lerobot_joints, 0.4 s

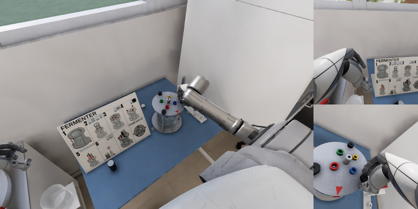R joints 0 44 -7 107 20 -69 40, 542 -514 967, -2 -1 -100, 93 -36 -1, 33, tips 15 26 134, 26 76 136, 6 75 135, -11 45 64. L joints 50 80 -85 134 4 -41 132, 538 203 1123, 12 -56 -82, -98 -21 0, 18, tips 16 -27 122, 18 -75 123, 7 -47 80, -11 -43 71. Torso joints 921. Base. Head -34 48. Camera 119 -44 1618, 55 -37 -74, -56 -83 0
{"right_j1.pos": -0.3, "right_j2.pos": 43.6, "right_j3.pos": -6.7, "right_j4.pos": 106.7, "right_j5.pos": 20.0, "right_j6.pos": -69.0, "right_j7.pos": 40.1, "right_grip.pos": 32, "right_thumb_x.pos": 14.5, "right_thumb_y.pos": 26.0, "right_thumb_z.pos": 134.0, "right_index_x.pos": 26.2, "right_index_y.pos": 75.5, "right_index_z.pos": 135.6, "right_middle_x.pos": 6.1, "right_middle_y.pos": 74.5, "right_middle_z.pos": 134.8, "right_ring_x.pos": -10.9, "right_ring_y.pos": 44.8, "right_ring_z.pos": 63.9, "left_j1.pos": 50.0, "left_j2.pos": 80.0, "left_j3.pos": -85.4, "left_j4.pos": 134.1, "left_j5.pos": 3.8, "left_j6.pos": -41.4, "left_j7.pos": 132.3, "left_grip.pos": 17, "left_thumb_x.pos": 15.8, "left_thumb_y.pos": -27.0, "left_thumb_z.pos": 122.4, "left_index_x.pos": 17.6, "left_index_y.pos": -74.8, "left_index_z.pos": 123.3, "left_middle_x.pos": 7.0, "left_middle_y.pos": -47.2, "left_middle_z.pos": 80.0, "left_ring_x.pos": -10.6, "left_ring_y.pos": -43.3, "left_ring_z.pos": 71.2, "t1.pos": 920.9, "forward.pos": 0.0, "left.pos": 0.0, "turn_left.pos": 0.0, "pan.pos": -33.9, "tilt.pos": 48.0}

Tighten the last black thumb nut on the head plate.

{"right_j1.pos": 3.1, "right_j2.pos": 63.7, "right_j3.pos": -14.2, "right_j4.pos": 98.8, "right_j5.pos": 73.6, "right_j6.pos": -49.1, "right_j7.pos": -19.1, "right_grip.pos": 30, "right_thumb_x.pos": 14.6, "right_thumb_y.pos": 28.0, "right_thumb_z.pos": 134.9, "right_index_x.pos": 25.9, "right_index_y.pos": 73.5, "right_index_z.pos": 135.6, "right_middle_x.pos": 6.8, "right_middle_y.pos": 74.5, "right_middle_z.pos": 135.8, "right_ring_x.pos": -10.9, "right_ring_y.pos": 43.5, "right_ring_z.pos": 71.0, "left_j1.pos": 50.0, "left_j2.pos": 79.9, "left_j3.pos": -85.4, "left_j4.pos": 134.0, "left_j5.pos": 3.9, "left_j6.pos": -41.4, "left_j7.pos": 132.2, "left_grip.pos": 17, "left_thumb_x.pos": 16.1, "left_thumb_y.pos": -27.1, "left_thumb_z.pos": 122.4, "left_index_x.pos": 17.9, "left_index_y.pos": -74.6, "left_index_z.pos": 123.4, "left_middle_x.pos": 7.0, "left_middle_y.pos": -47.2, "left_middle_z.pos": 80.1, "left_ring_x.pos": -10.6, "left_ring_y.pos": -43.9, "left_ring_z.pos": 71.1, "t1.pos": 920.9, "forward.pos": 0.1, "left.pos": 0.0, "turn_left.pos": 0.0, "pan.pos": -33.9, "tilt.pos": 48.0}
